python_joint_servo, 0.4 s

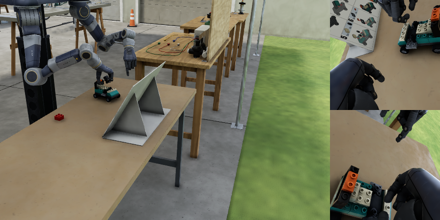R joints 36 21 -55 103 42 -85 -37, 421 -49 90, 0 0 -100, 39 92 0, 6, tips 17 31 106, 18 62 108, 7 43 74, -10 40 66, -21 39 60. L joints 67 40 -78 104 62 -77 -34, 441 172 112, 0 0 -100, -54 84 0, 52, tips 14 -1 124, 15 -93 126, 6 -43 74, -10 -41 66, -22 -39 59. Torso joints 563. Base. Camera 1378 -1465 684, -35 85 -40, 92 40 4
right.servo_j([0.627, 0.370, -0.967, 1.789, 0.741, -1.477, -0.652])
right.gripper.move(0.006)
right.move_thumb(0.017, 0.031, 0.106)
right.move_index(0.018, 0.062, 0.108)
right.move_middle(0.007, 0.043, 0.074)
right.move_ring(-0.010, 0.040, 0.066)
right.move_little(-0.021, 0.039, 0.060)
left.servo_j([1.175, 0.704, -1.359, 1.809, 1.085, -1.347, -0.589])
left.gripper.move(0.052)
left.move_thumb(0.014, -0.001, 0.124)
left.move_index(0.015, -0.093, 0.126)
left.move_middle(0.006, -0.043, 0.074)
left.move_ring(-0.010, -0.041, 0.066)
left.move_little(-0.022, -0.039, 0.059)
torso.move(0.563)
base.move(0.000, 0.000, 0.000)

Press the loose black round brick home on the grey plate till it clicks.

right.gripper.move(0.000)
right.move_thumb(0.017, 0.035, 0.106)
right.move_index(0.019, 0.054, 0.108)
left.move_thumb(0.015, -0.001, 0.124)
left.move_index(0.015, -0.093, 0.125)
left.move_little(-0.021, -0.039, 0.059)
